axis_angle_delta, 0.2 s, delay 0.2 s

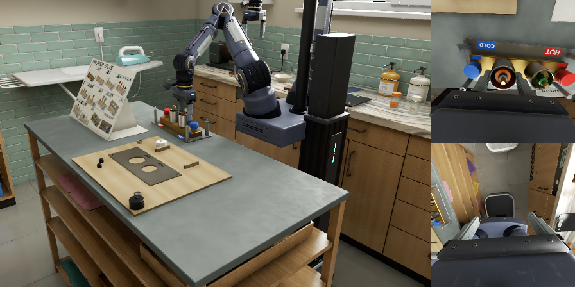R 348 -81 367, 0 0 -100, 0 -100 0, 110. L 256 409 76, 0 0 -100, 100 -7 0, 55. Base. Camera -947 1272 563, 70 -60 -38, -65 -76 1

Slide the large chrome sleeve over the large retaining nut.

right position: 0.0 0.0 0.0
left position: 0.0 0.1 -0.7; rotation: 0.92 0.23 -0.31 0.2; gripper: 4.5
base: 0.0 0.0 0.0
